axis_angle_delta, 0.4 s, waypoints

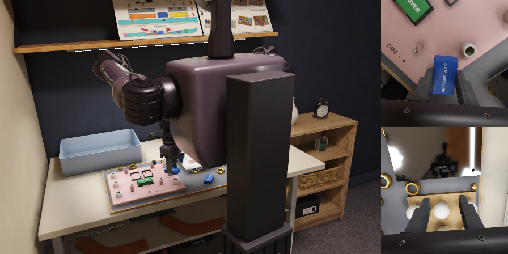R 547 -257 921, 0 0 -100, 99 -13 0, 43. L 426 6 862, 0 0 -100, 62 -79 0, 33. Base. Camera -625 459 1459, 83 -44 -34, -48 -88 -4

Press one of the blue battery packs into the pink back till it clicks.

right position: 0.0 -0.1 0.0; rotation: -0.99 0.05 -0.10 0.1
left position: 8.7 5.9 0.4; rotation: 0.00 -0.01 -1.00 35.0; gripper: 0.0
